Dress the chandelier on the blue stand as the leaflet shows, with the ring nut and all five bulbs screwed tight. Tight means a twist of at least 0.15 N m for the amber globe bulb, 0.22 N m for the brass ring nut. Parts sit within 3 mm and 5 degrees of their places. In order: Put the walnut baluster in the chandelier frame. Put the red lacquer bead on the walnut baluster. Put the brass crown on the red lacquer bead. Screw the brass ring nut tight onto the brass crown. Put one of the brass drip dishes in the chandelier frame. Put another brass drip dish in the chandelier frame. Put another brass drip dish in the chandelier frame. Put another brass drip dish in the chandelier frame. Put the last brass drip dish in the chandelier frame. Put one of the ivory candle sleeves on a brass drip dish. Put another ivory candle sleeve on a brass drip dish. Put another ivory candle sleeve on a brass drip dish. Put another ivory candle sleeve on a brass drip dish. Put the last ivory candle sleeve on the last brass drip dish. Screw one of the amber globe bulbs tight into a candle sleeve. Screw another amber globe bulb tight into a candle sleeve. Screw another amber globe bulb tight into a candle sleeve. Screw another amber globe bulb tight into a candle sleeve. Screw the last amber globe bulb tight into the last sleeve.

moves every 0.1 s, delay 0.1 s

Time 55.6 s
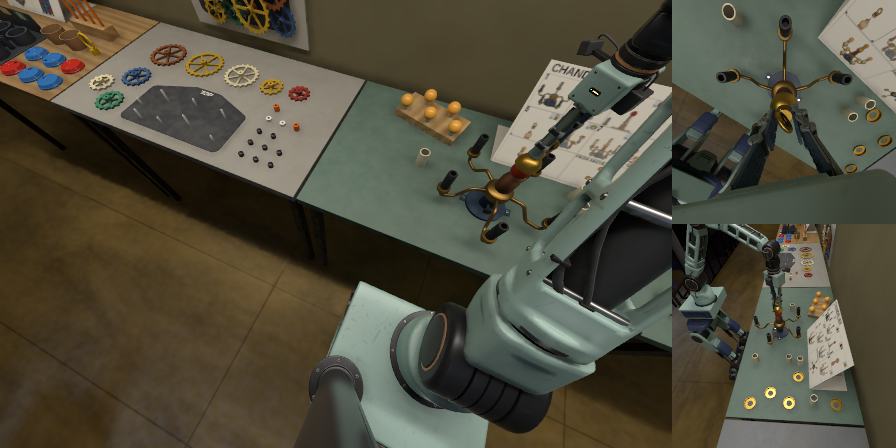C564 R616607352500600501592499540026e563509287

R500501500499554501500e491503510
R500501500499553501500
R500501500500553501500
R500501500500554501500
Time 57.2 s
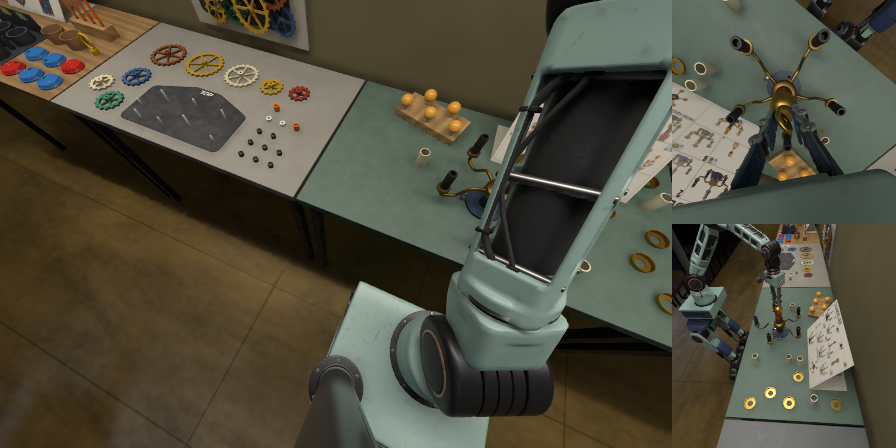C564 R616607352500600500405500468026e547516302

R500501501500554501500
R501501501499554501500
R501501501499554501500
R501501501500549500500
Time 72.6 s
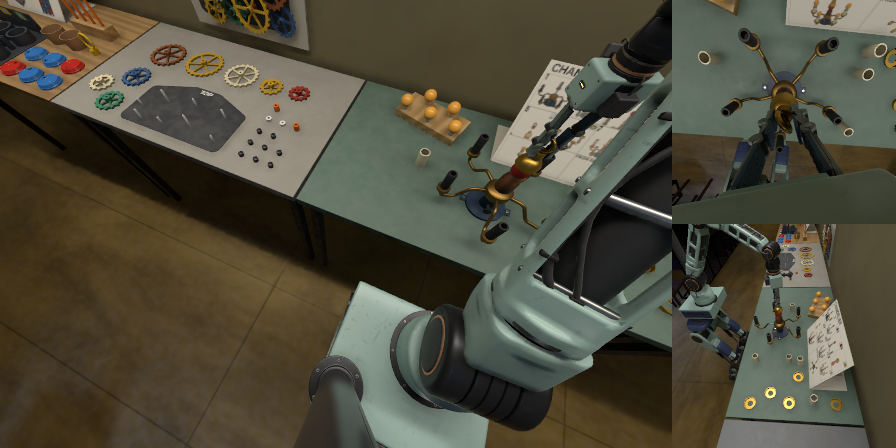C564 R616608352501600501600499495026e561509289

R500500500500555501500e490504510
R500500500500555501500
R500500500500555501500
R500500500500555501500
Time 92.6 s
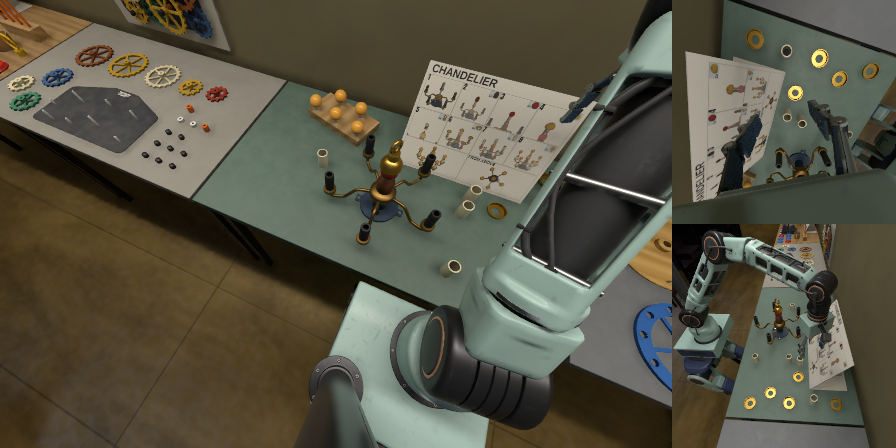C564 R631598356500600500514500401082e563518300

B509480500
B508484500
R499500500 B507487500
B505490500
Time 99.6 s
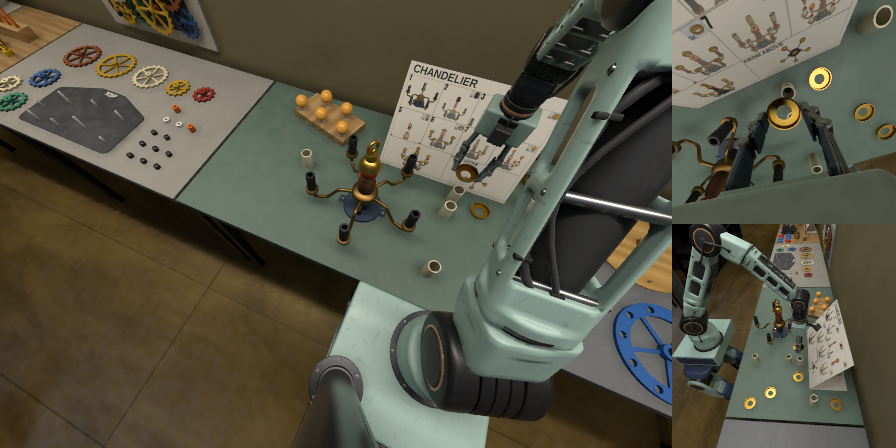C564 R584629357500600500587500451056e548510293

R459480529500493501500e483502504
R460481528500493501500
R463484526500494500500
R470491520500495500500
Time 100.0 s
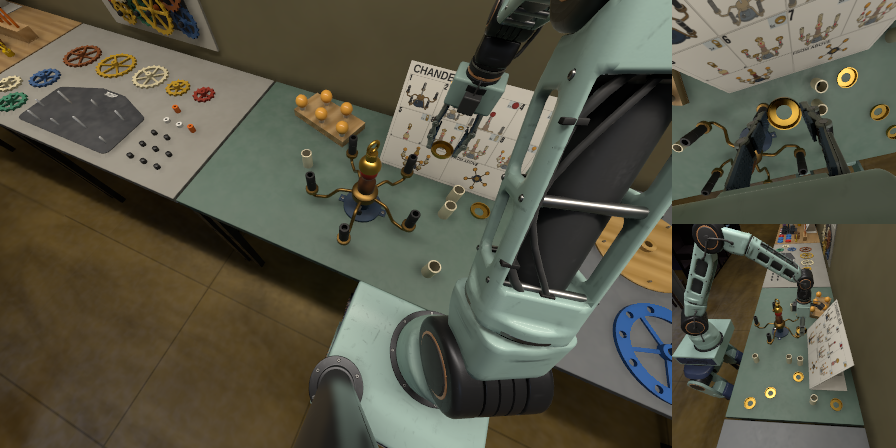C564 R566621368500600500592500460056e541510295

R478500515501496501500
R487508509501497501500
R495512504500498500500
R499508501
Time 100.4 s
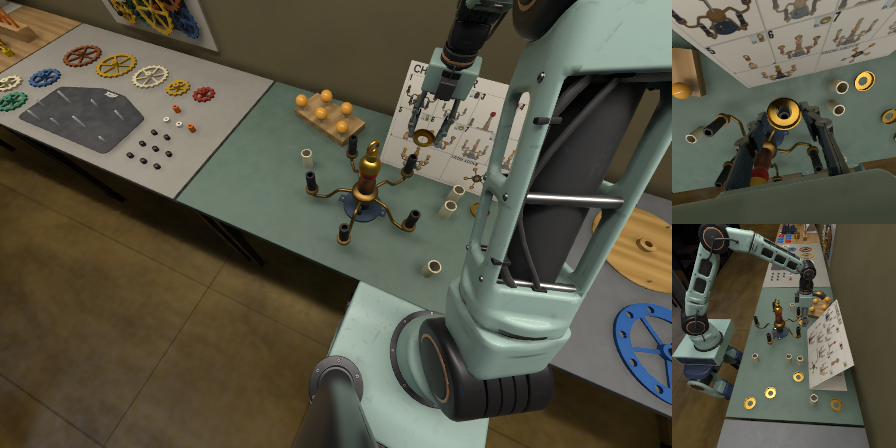C564 R556619375500600500594500465056e538513298

hold
hold
hold
hold
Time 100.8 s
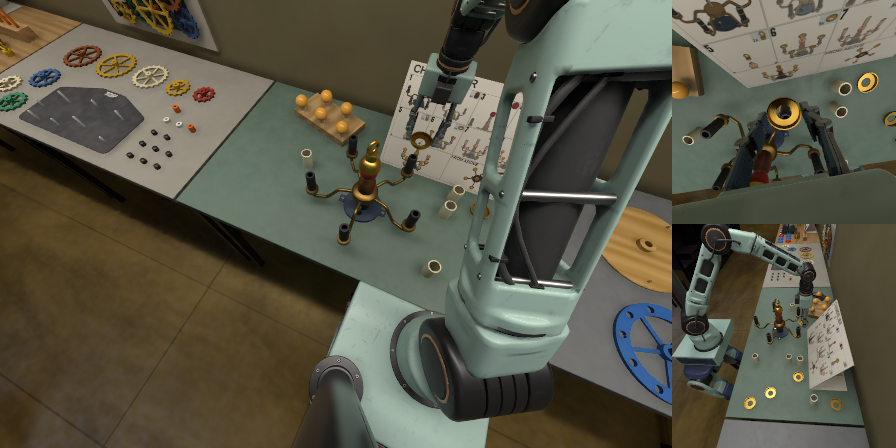C564 R555622375500600500594500467056e538513298

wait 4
R497505494
R493510488
R492512486
R493512487
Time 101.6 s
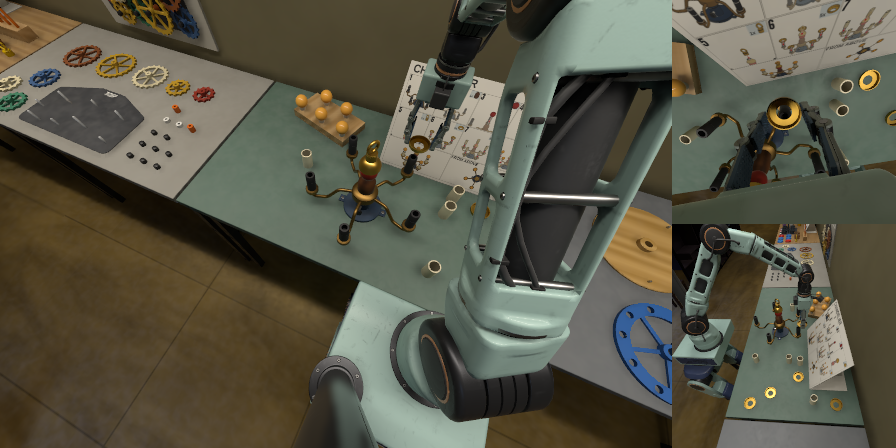C564 R554624373500600500594500467056e537512297

R495511491
R498511497
R499511500
R500513500
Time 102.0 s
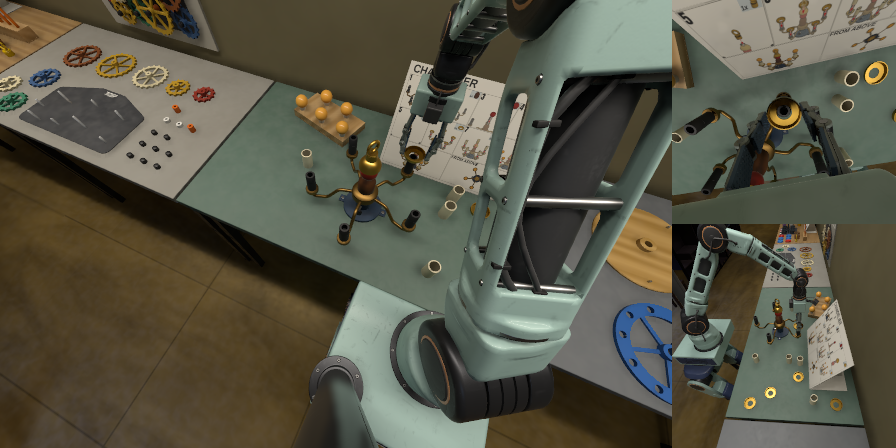C564 R552629369500600500594500467056e537512297

R500518500
R500525500
R500526500
R500522500
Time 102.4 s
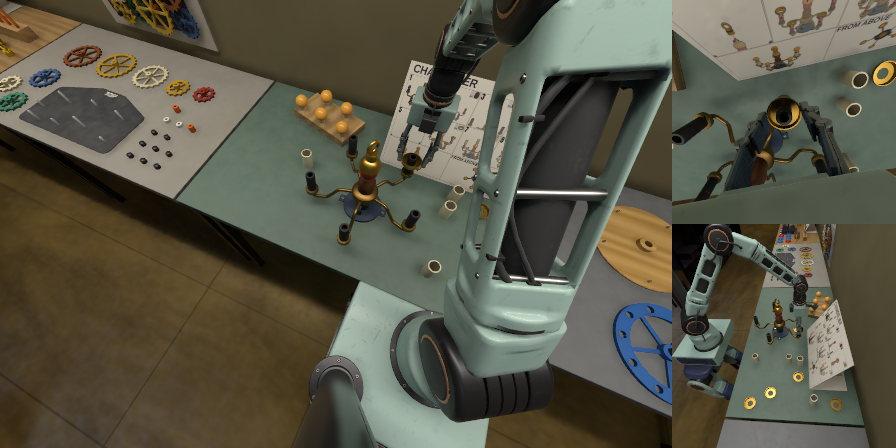C564 R552638369500600499594500467056e537515301

R500516500
R500511500
hold
R500502500
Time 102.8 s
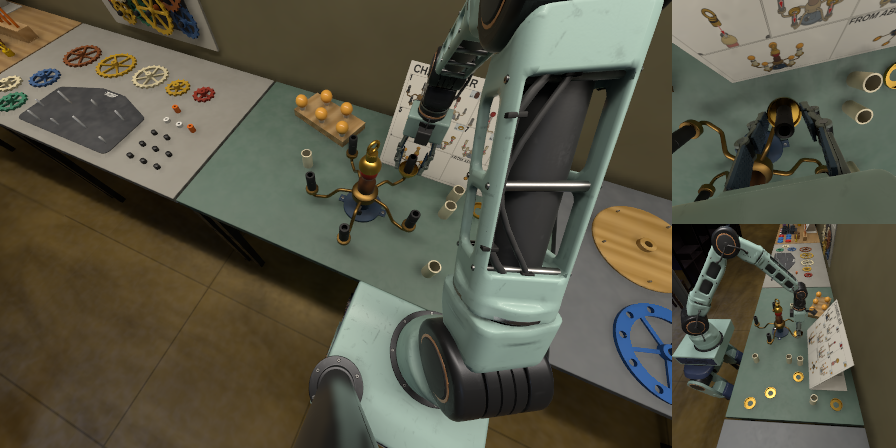C564 R552645369500600500594500467057e537518304

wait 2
R500502500500499500522
hold
R500502500500500500500
hold
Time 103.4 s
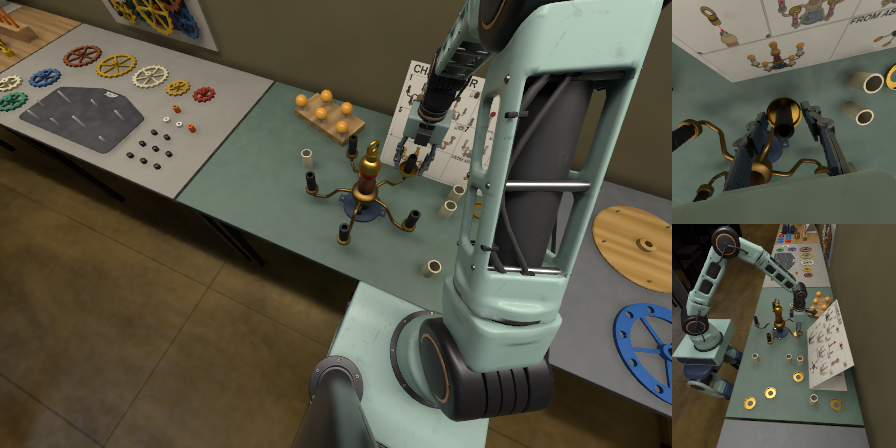C564 R552646369500600500595500467064e537518304

hold
hold
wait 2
R500491500500499500500
R500480500500497500500
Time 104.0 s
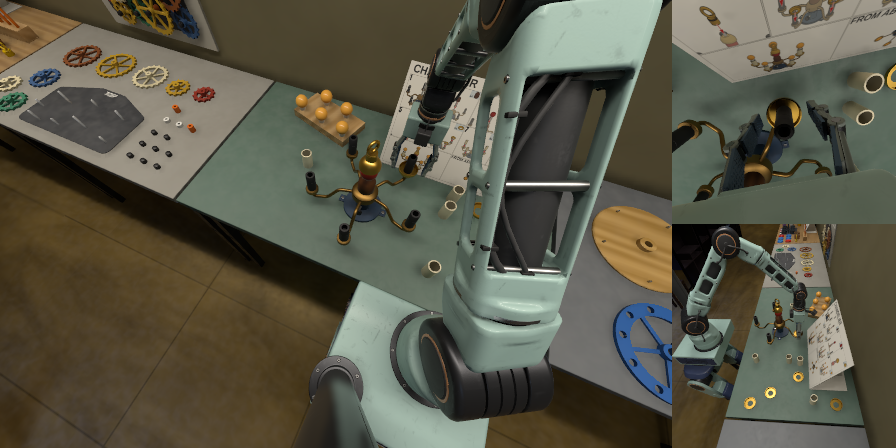C564 R552646369500600500594500467079e537518304

R500467500500495500500
R501459500500493500500
R507455500500493500500
R514458499500493500504
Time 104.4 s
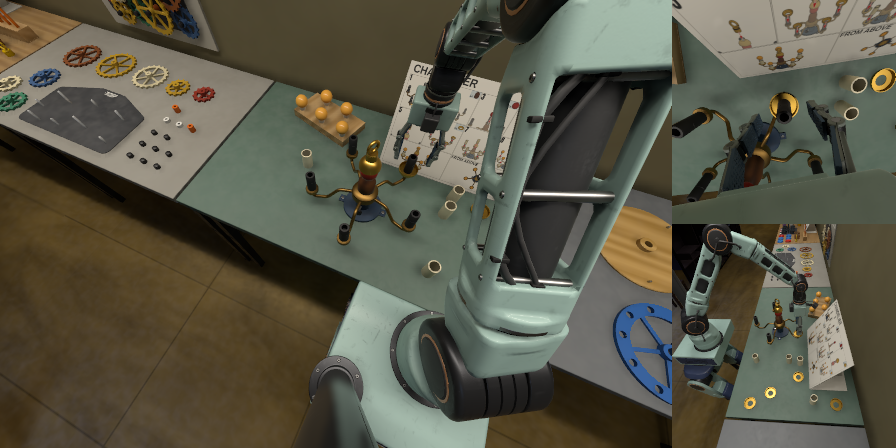C564 R552632369500600500597500474079e538513298

R525472499500493500500
R532488499499494501500
R531500499499495501500
R525506499500496500500e506504506
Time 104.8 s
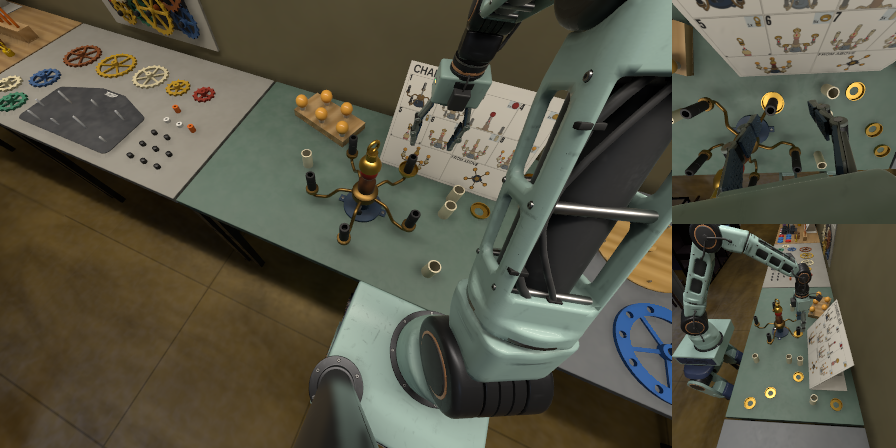C564 R560620369500600501599500483083e542509293

R519507499500497499500
R518508499500497499500
R527512497500496500500
R535517493500494500500
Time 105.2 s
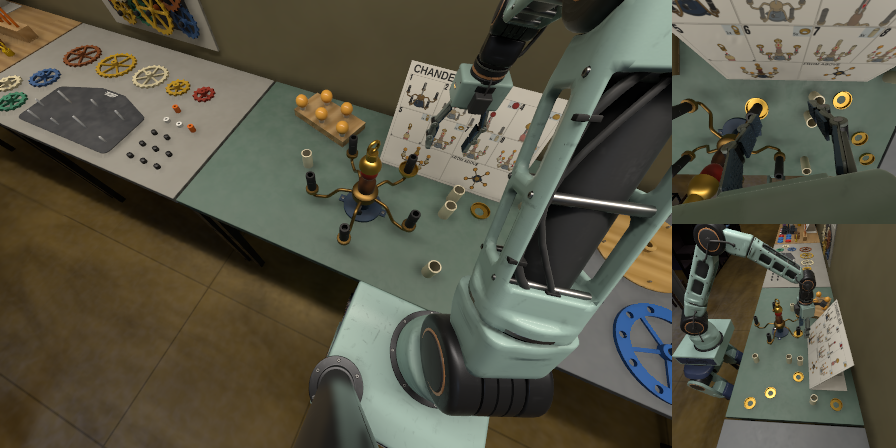C564 R571622368500600500599500489083e545511295

R541521487500493500500
R541522482501492500500
R540521476501492500500
R537522471500492500500
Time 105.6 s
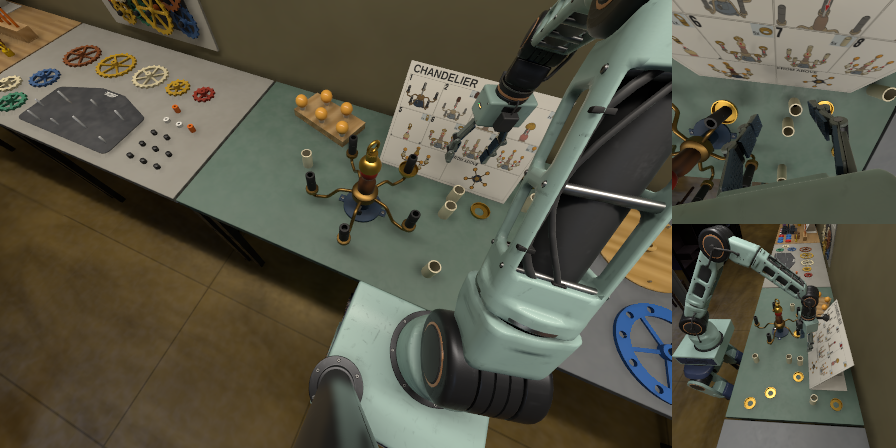C564 R586630365500600500600500498083e554514298

R535521468500492499500
R533521468500493499500
R526522473500494500500
R519524480500494500500
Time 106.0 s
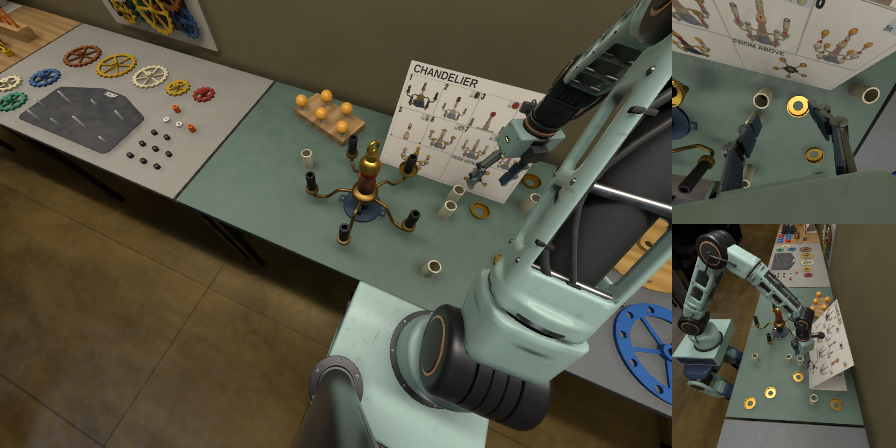C564 R604640351500600500599500512083e563515296

R510521489500496499500
R504515496500497499500
R500508500
hold
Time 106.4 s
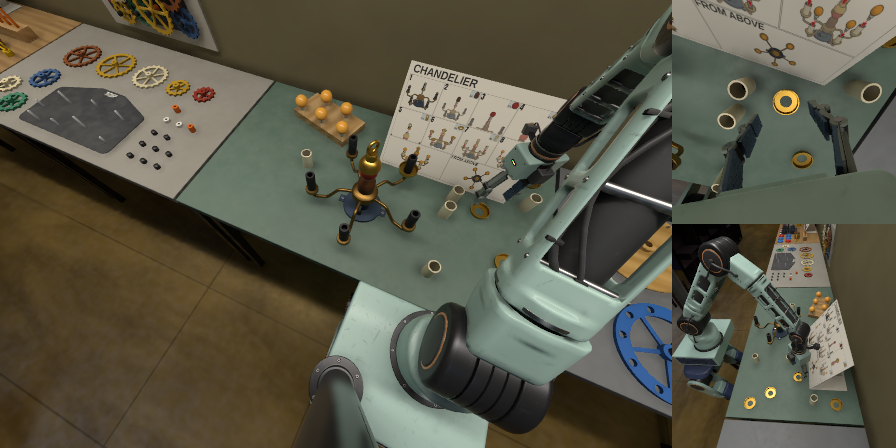C564 R610649345500600500598500519083e569518298

R500500500
hold
hold
hold
hold
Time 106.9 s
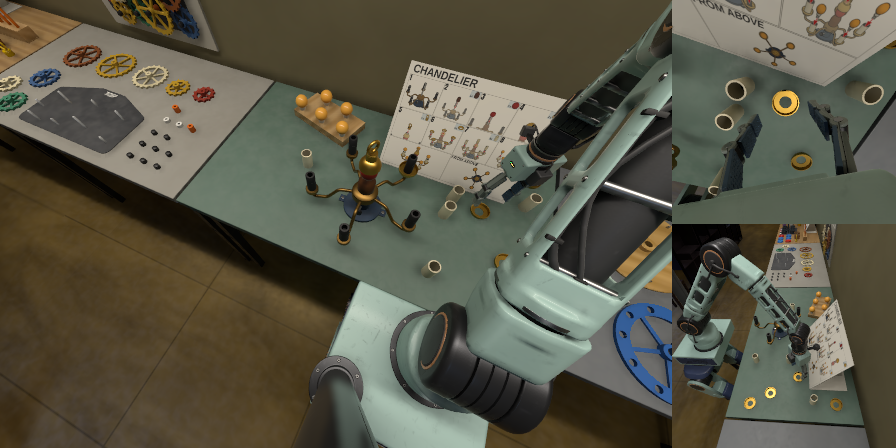C564 R610650345500600500598500519083e569518298

R501508500
R502517500
R502526500
R502529500
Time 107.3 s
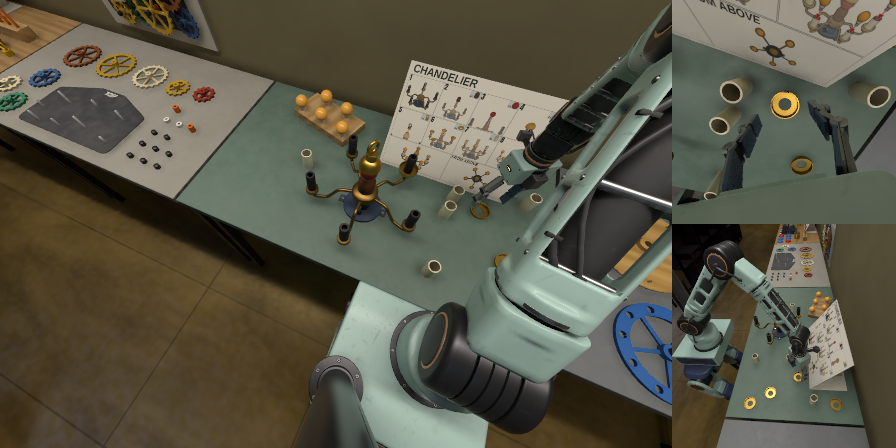C564 R610655345500600500598500519083e570520300

R501524500
R500517500
R500508500
hold
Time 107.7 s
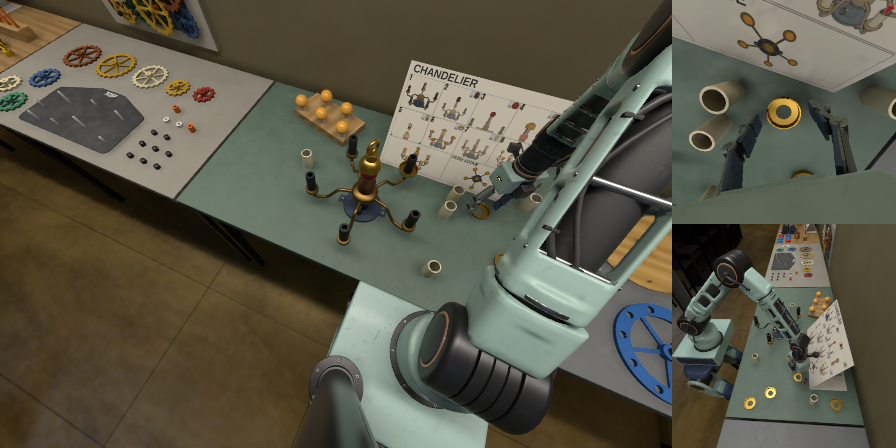C564 R610664345500600500598500519083e574525304

hold
R500500500500500500469
R500500500
hold
hold
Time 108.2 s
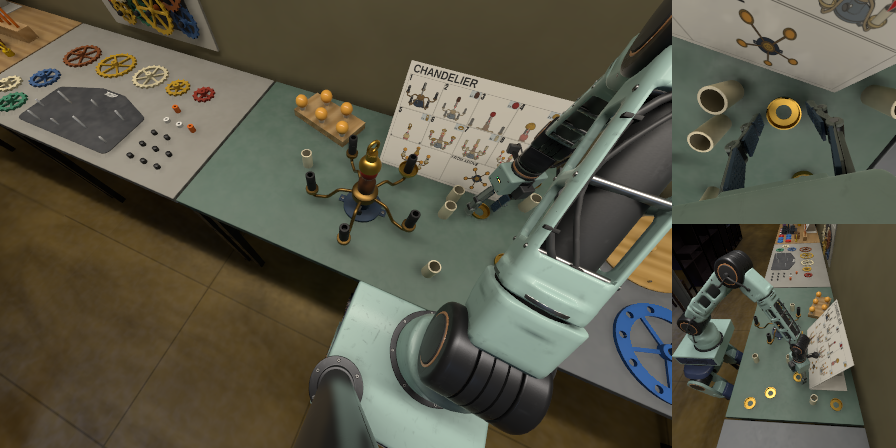C564 R610665345500600500598500519070e574526304

hold
hold
R500500500500500500494
hold
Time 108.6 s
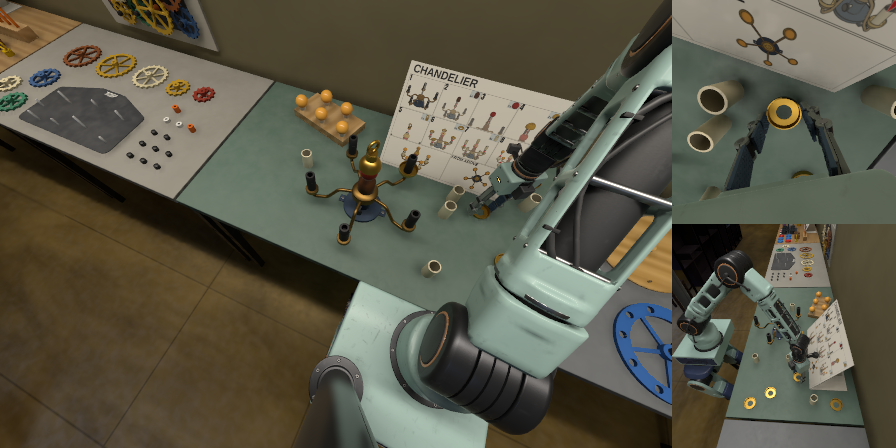C564 R610664345500600500598500519056e574526304

hold
hold
hold
R500490500
R499478500
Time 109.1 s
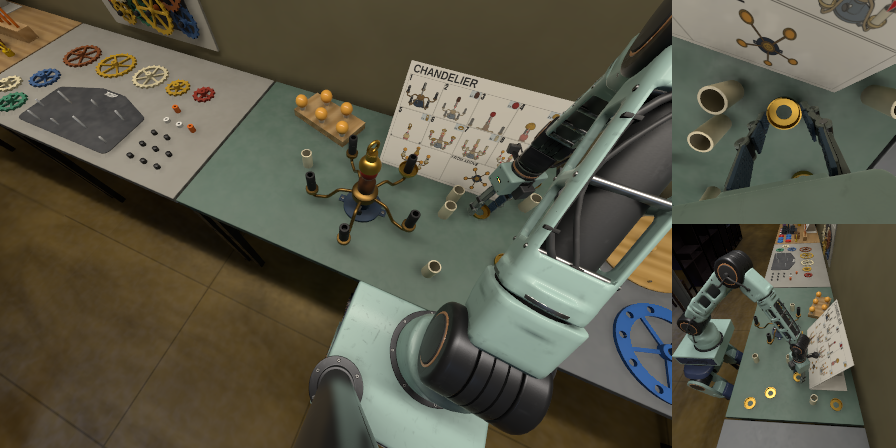C564 R610664345500600500598500519056e574526304

R497464501e485481487
R495455503e481478484
R490448506e478477481
R484450508
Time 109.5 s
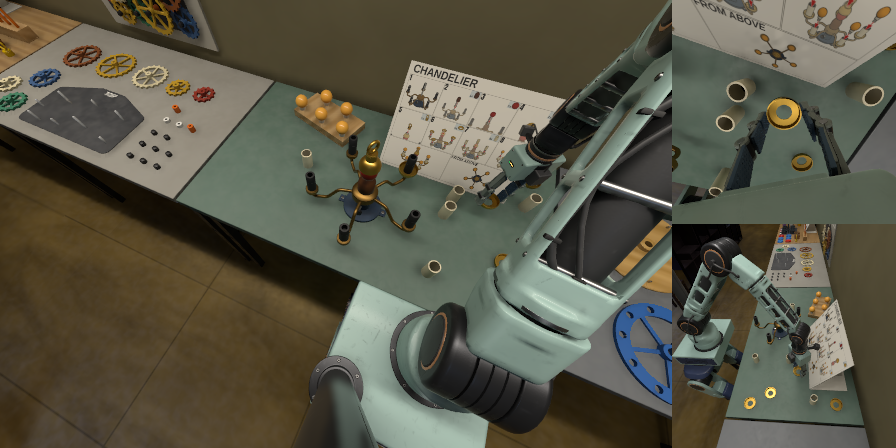C564 R609647346500600501598500519056e569518298

R475454513
R467460517
R460470520
R456478523
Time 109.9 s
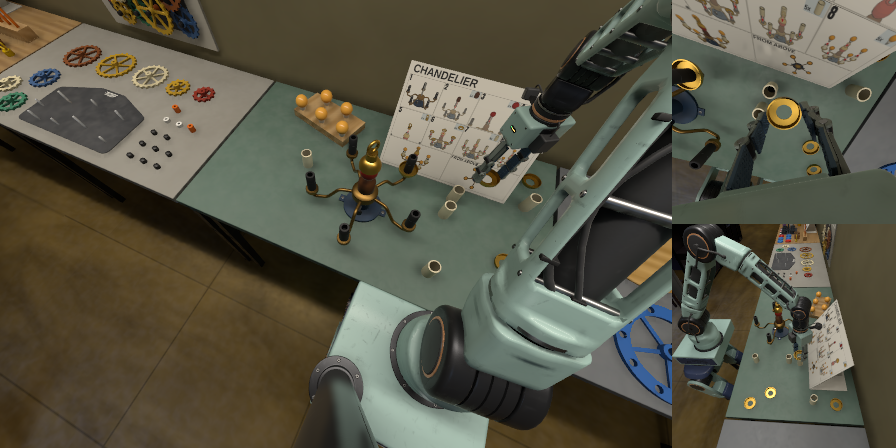C564 R597628352500600500598500519056e559510290

R453486525
R452493525
R450497526
R450499525
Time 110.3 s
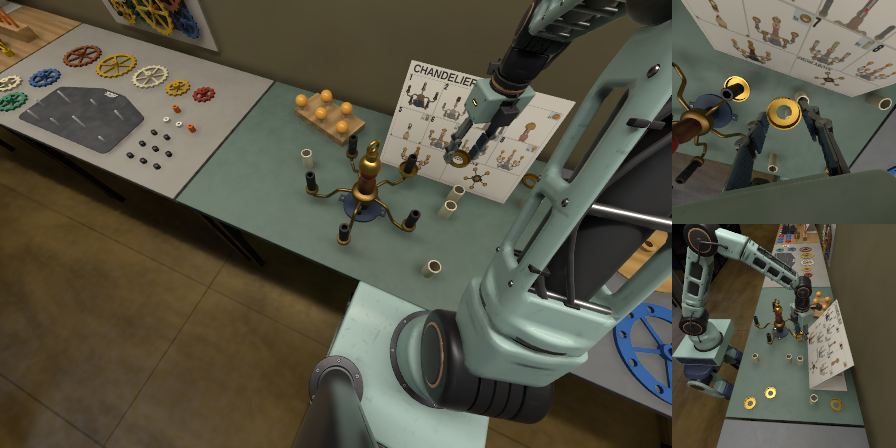C564 R576622362500600500598500519056e550508290

R450499526
R450499526
R449499526
R451500525e479510514
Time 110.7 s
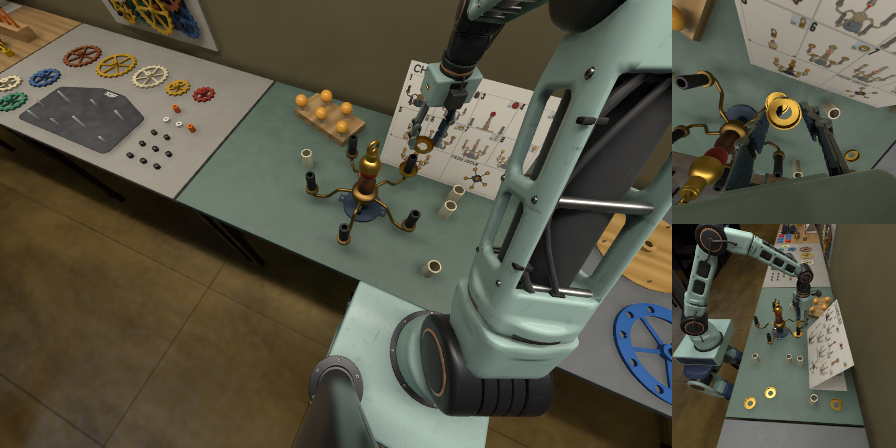C564 R553622373500600500598500519056e543511295

R451499525
R450499526
R450499526
R451499525
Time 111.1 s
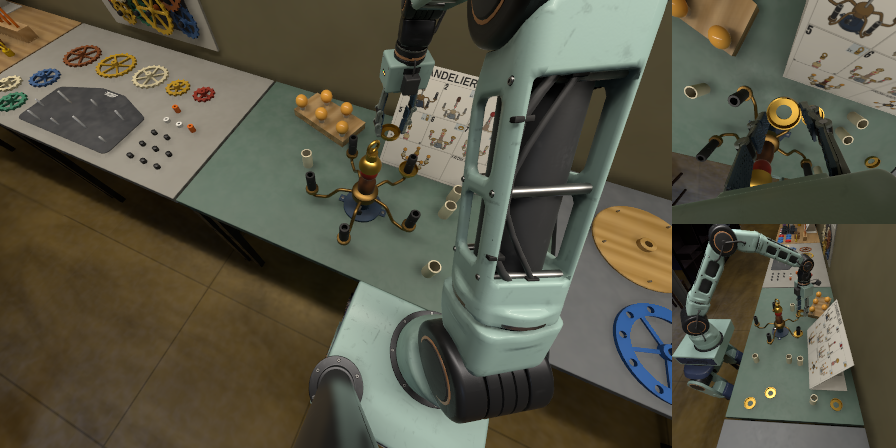C564 R531622383500600500598500519056e534516302

R456500523
R462500520
R472500514
R482499509
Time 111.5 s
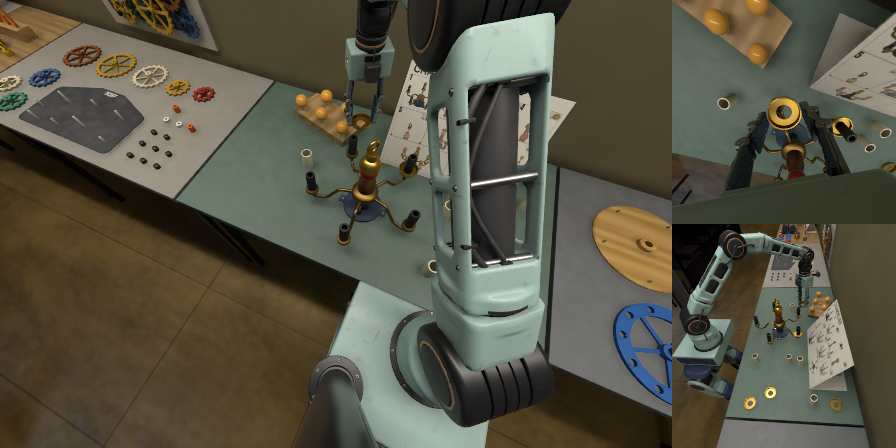C564 R513621392500600500598500519056e526524309

R492499504
R498500501500501500500
R500500500
hold
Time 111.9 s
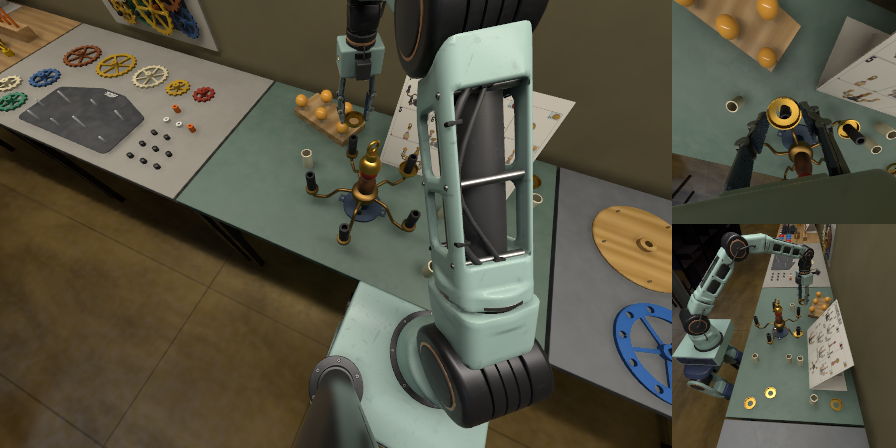C564 R509621394500600500598500518056e524527311

hold
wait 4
R501505494
R500510487
R500512483
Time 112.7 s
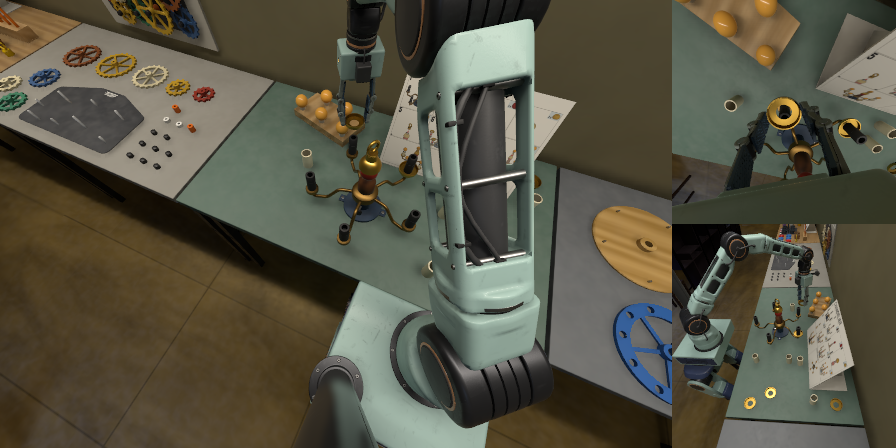C564 R510623392500600500598500518056e524526310

R500513483
R500513490
R500512496
R500511499
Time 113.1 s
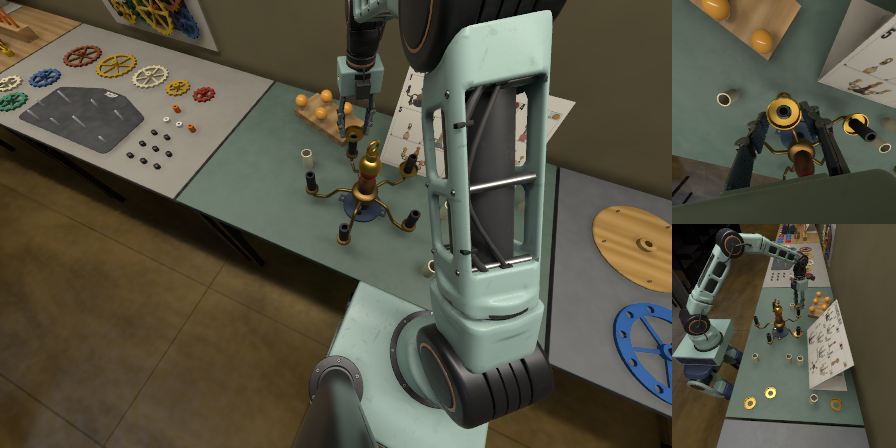C564 R510628387500600500598500518056e524523307

R500513500
R500519500
R500524500
R500525500
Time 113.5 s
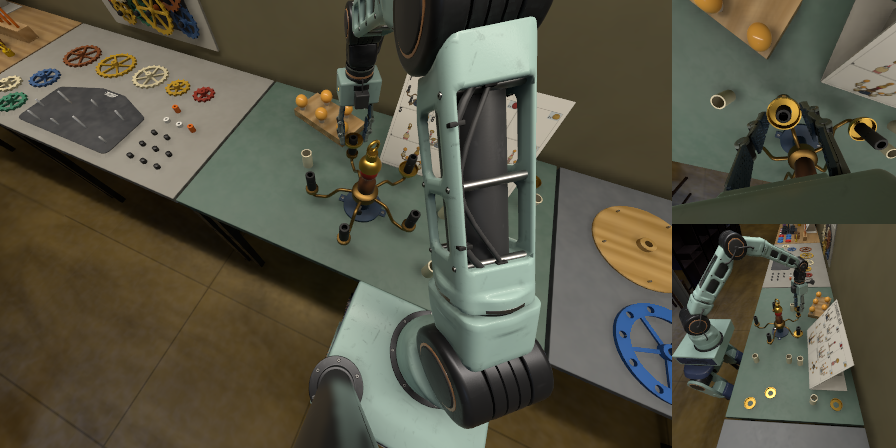C564 R510636386500600500598500518056e523525309

R500522500
R500517500
R500511500
R500505500
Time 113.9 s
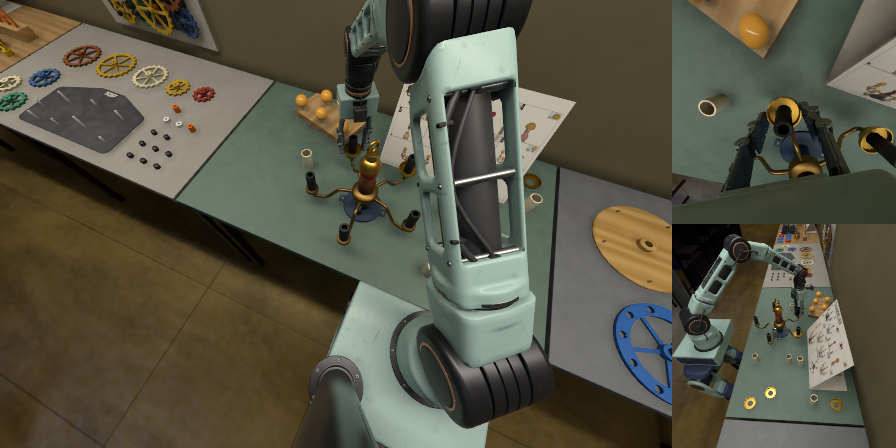C564 R510645386500600500598500518056e523529312

hold
R500502500500500500500
hold
R500502500500500500522
hold
